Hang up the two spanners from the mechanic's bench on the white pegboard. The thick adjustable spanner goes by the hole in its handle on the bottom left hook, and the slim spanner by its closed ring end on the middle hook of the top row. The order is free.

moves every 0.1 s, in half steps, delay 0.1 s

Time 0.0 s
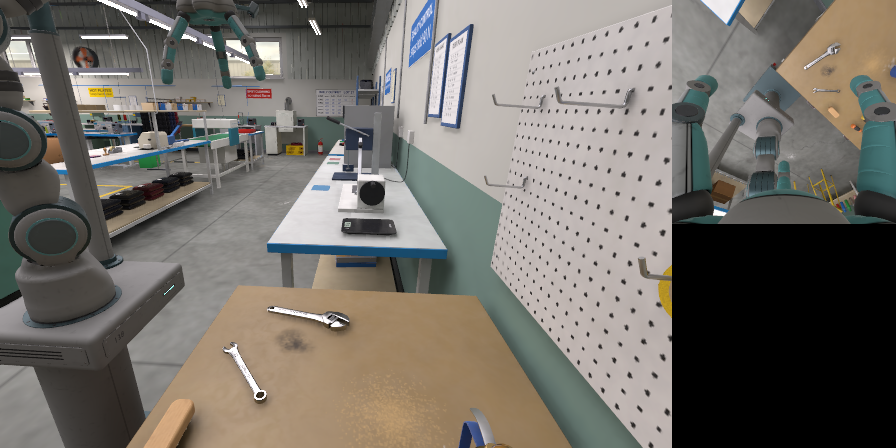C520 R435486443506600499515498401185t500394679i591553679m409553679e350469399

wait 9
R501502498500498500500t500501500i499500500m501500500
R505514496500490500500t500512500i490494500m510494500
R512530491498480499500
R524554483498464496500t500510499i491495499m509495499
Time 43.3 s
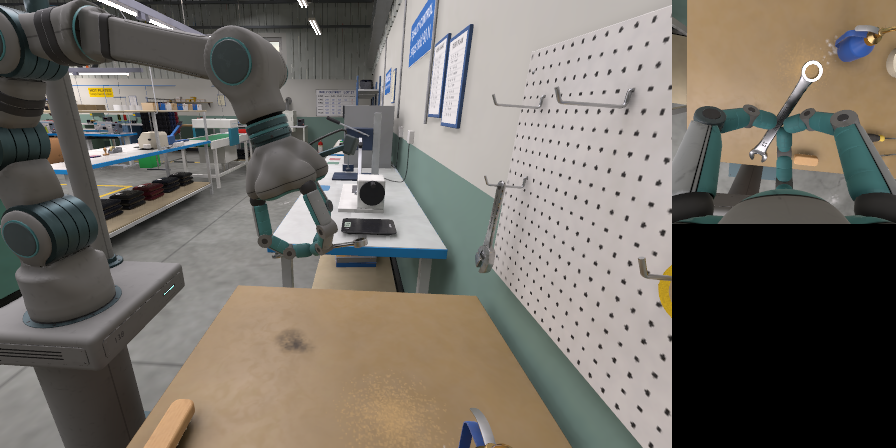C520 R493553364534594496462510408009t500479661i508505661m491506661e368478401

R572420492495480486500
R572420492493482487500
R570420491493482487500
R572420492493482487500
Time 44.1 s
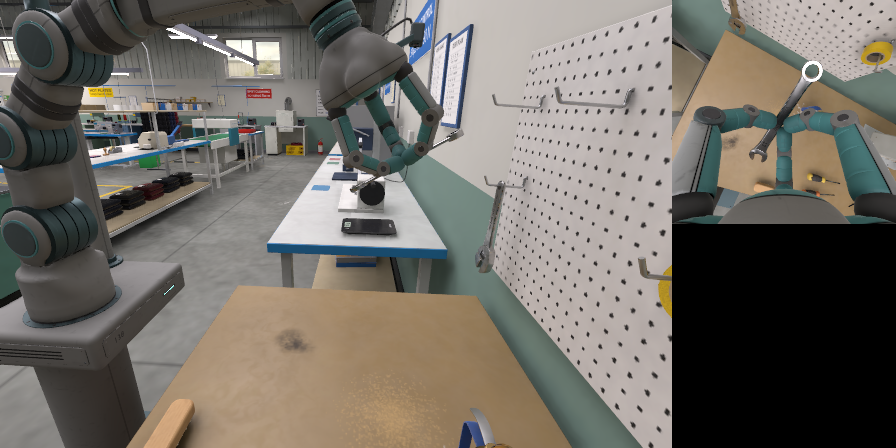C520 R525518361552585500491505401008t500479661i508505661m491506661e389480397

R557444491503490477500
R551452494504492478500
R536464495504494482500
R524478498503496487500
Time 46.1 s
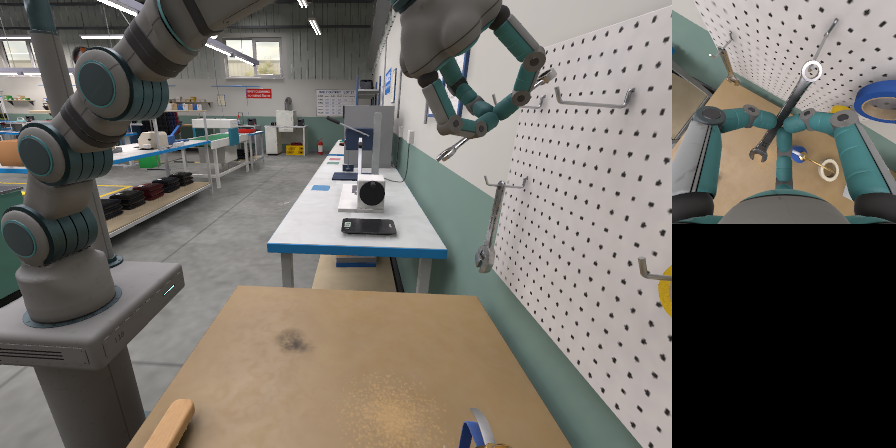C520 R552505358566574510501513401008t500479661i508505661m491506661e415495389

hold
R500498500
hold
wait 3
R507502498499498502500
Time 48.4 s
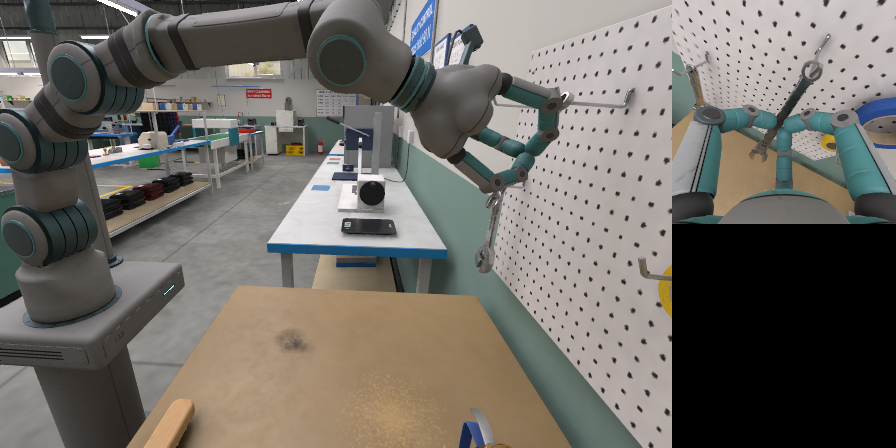C520 R566517357592539508506507400008t500479661i508505661m491506661e403493391

R522508497498500476500
R522506497498500476500
R524508498498500476500
R524504498499500479500
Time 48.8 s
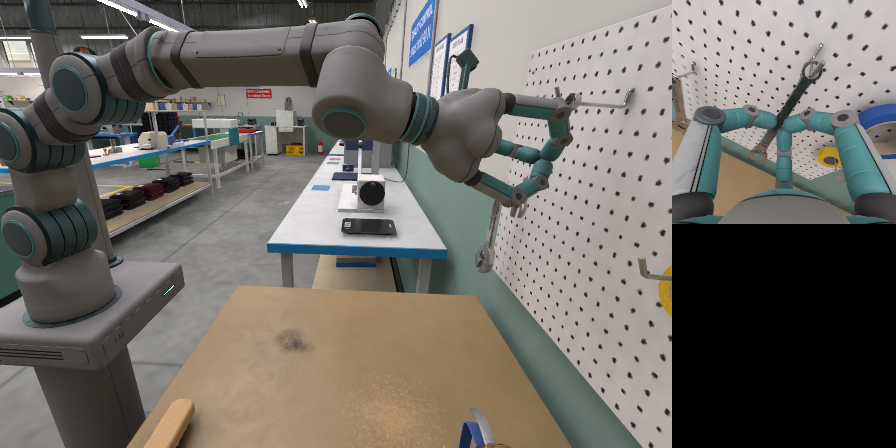C520 R571518357597525507506504400009t500479661i508505661m491506661e404497390

R522506497499498482500
R517504498499498484500
R511506499499500489500
hold
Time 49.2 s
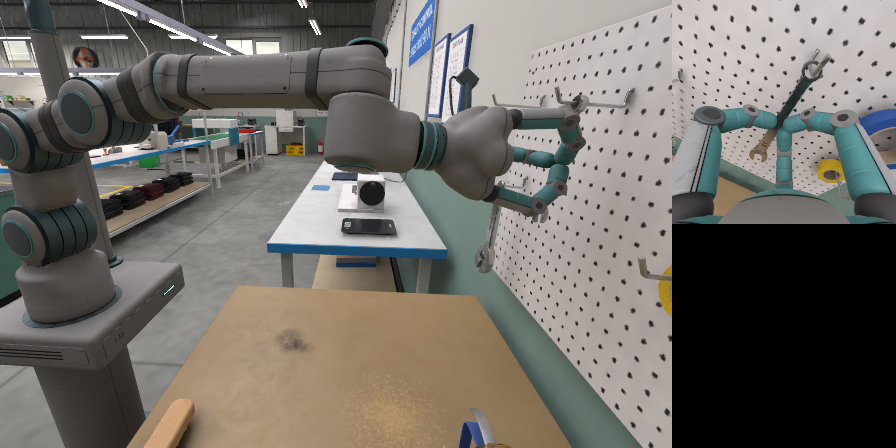C520 R576519356599511507507503400009t500479661i508505661m491506661e407505387

hold
R500500500
hold
hold
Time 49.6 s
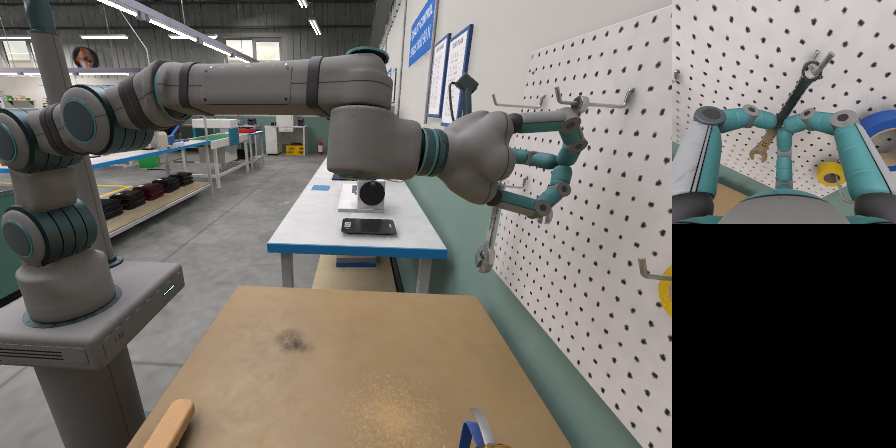C520 R577519356599509507506502400009t500479661i508505661m491506661e407507387

Rt500500499i502501499m498500499
Rt500493499i512507500m488506500
Rt500489501i519511501m482510501
Rt500490500i517509501m484510501
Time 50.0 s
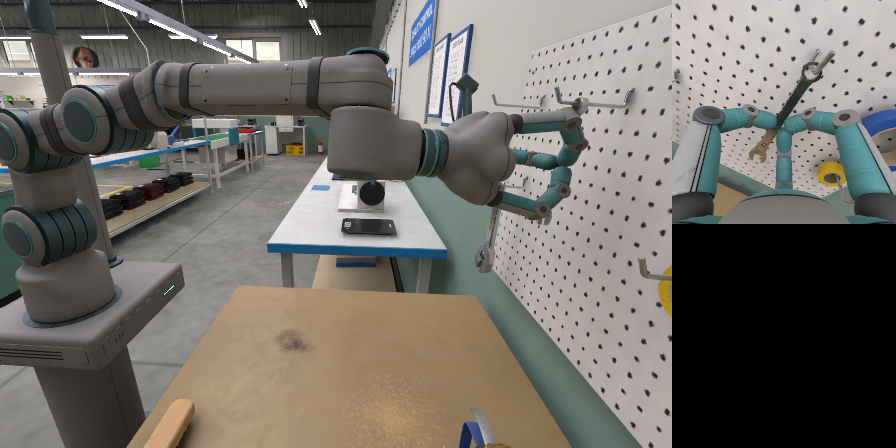C520 R577519356599508507507502400021t500475660i515509660m485509660e407507387

Rt500495500
Ri504502500
hold
Rm499500500
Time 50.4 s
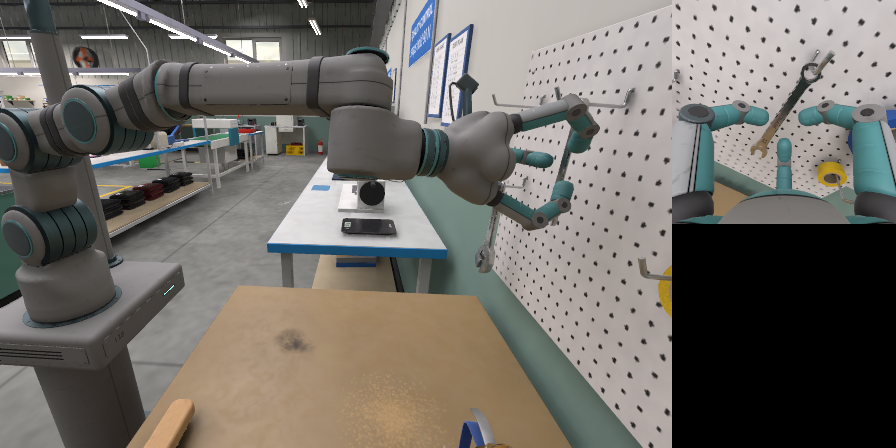C520 R577519356599509507507502400045t500467661i528516661m472516661e407507387

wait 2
R493500499
R484498501
R471496498
R458494498
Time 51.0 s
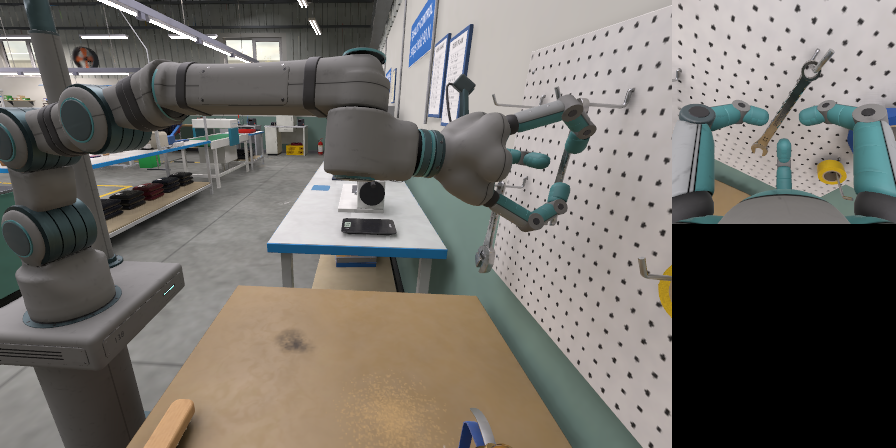C520 R575519356599509507507502400046t500467661i528516661m472516661e406506387

R447492499499500504500
R439486500499500512500
R428482505498500522500
R421480507499500530500
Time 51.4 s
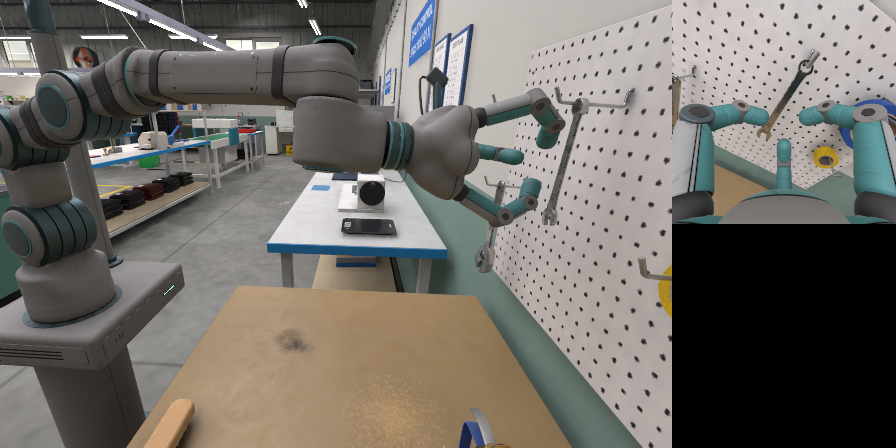C520 R562517356599514506506501400046t500467661i528516661m472516661e393496391

R418478507500500533500
R424482507498500532500
R444486504499500524500
R463490502499500517500
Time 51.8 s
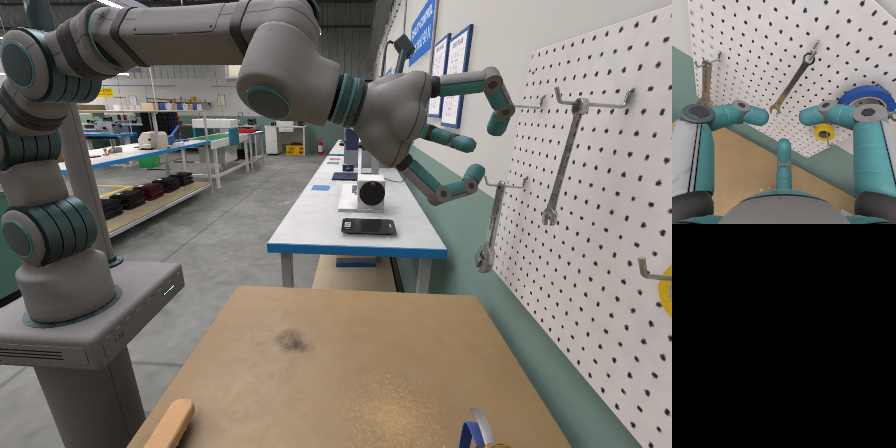C520 R545514357594534507506502400046t500467661i528516661m471516661e381485395

R482496501
hold
hold
hold
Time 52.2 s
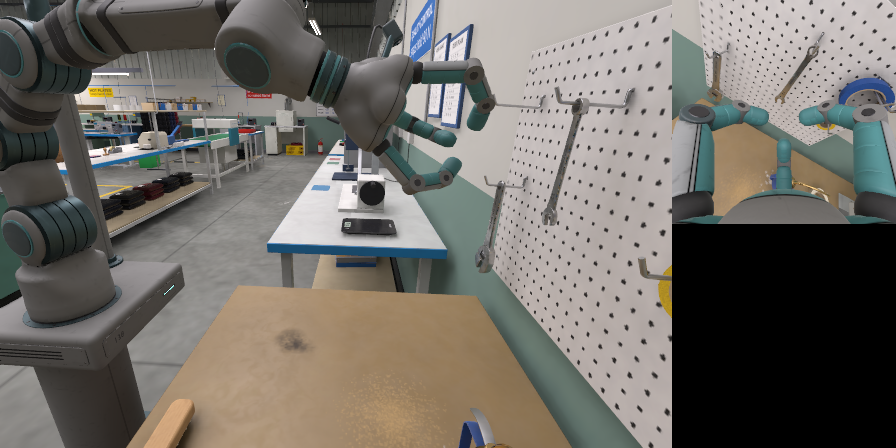C520 R542513357592539507506502400046t500467661i528516661m471516661e380484396

hold
hold
hold
hold
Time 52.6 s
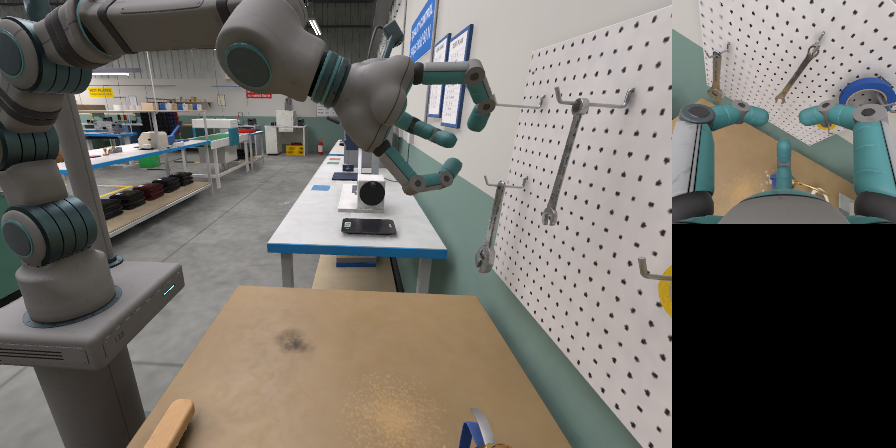C520 R542513357592539507506502400046t500467661i528516661m471516661e380484396

hold
hold
hold
